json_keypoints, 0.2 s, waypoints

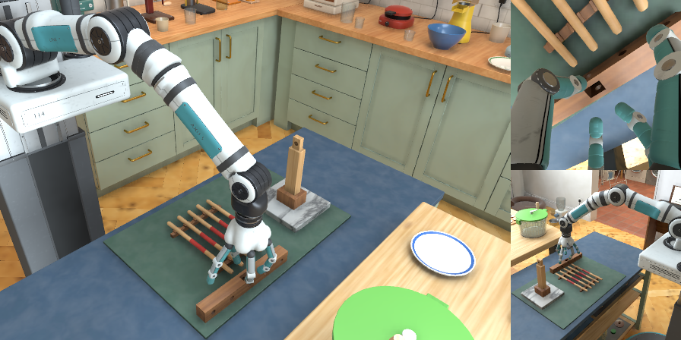R 727 131 80, 0 0 -100, 100 -3 0, 48, tips 0 -31 147, 86 -28 146, 19 26 147, -19 27 147, -87 -28 146. Base. Camera 1203 -398 857, -54 62 -57, 73 68 5
{"arm": {"points": [727.2, 130.1, 200.1, 693.1, 131.4, 80.1, 761.4, 129.6, 80.1], "thumb": [0.0, -30.7, 147.0], "index": [86.3, -28.1, 146.0], "middle": [19.5, 26.2, 147.1], "ring": [-19.4, 26.9, 147.1], "little": [-87.0, -28.5, 146.3]}, "base": [0.0, 0.0, 0.000]}

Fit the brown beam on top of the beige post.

{"arm": {"points": [725.4, 129.8, 182.8, 691.5, 131.1, 62.8, 759.4, 129.2, 62.8], "thumb": [0.0, -30.5, 147.0], "index": [86.6, -28.1, 145.9], "middle": [19.5, 26.0, 147.1], "ring": [-19.8, 27.0, 147.1], "little": [-86.9, -28.5, 146.4]}, "base": [-0.1, 0.1, 0.000]}
